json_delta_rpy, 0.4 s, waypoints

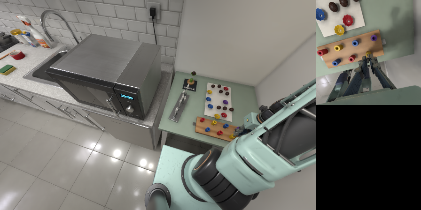R 314 -229 96, 1 0 -100, 0 -100 0, 11. Camera -14 155 722, 51 15 -85, 29 -96 0

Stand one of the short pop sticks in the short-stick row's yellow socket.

{"arm": {"position": {"x": -0.1, "y": 0.3, "z": -1.2}, "grip": 0.19}}
